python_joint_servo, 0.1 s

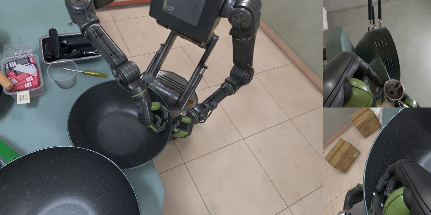R joints 78 14 -96 84 84 -30 83, 464 173 82, -43 74 -52, 89 25 -38, 0, tips 17 36 106, 18 59 108, 7 43 74, -10 41 66, -21 39 59. L joints -10 25 -17 97 27 32 104, 457 185 78, 49 -71 50, -84 -54 5, 0, tips 16 -37 124, 16 -58 124, 7 -44 70, -10 -41 62, -22 -40 56. Torso joints 275. Camera 849 244 750, -53 -15 -83, -48 86 16
right.servo_j([1.365, 0.241, -1.684, 1.474, 1.474, -0.517, 1.444])
right.gripper.move(0.000)
right.move_thumb(0.017, 0.036, 0.106)
right.move_index(0.018, 0.059, 0.108)
right.move_middle(0.007, 0.043, 0.074)
right.move_ring(-0.010, 0.041, 0.066)
right.move_little(-0.021, 0.039, 0.059)
left.servo_j([-0.181, 0.435, -0.305, 1.700, 0.476, 0.567, 1.813])
left.gripper.move(0.000)
left.move_thumb(0.016, -0.037, 0.124)
left.move_index(0.016, -0.058, 0.124)
left.move_middle(0.007, -0.044, 0.070)
left.move_ring(-0.010, -0.041, 0.062)
left.move_little(-0.022, -0.040, 0.056)
torso.move(0.275)

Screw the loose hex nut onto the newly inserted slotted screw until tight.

right.servo_j([1.364, 0.237, -1.687, 1.475, 1.464, -0.515, 1.456])
right.gripper.move(0.003)
right.move_thumb(0.018, 0.033, 0.109)
right.move_index(0.018, 0.058, 0.108)
right.move_middle(0.007, 0.043, 0.075)
left.servo_j([-0.178, 0.430, -0.305, 1.705, 0.475, 0.560, 1.808])
left.move_thumb(0.015, -0.035, 0.123)
left.move_index(0.016, -0.056, 0.123)
left.move_middle(0.007, -0.043, 0.070)
left.move_little(-0.021, -0.040, 0.055)
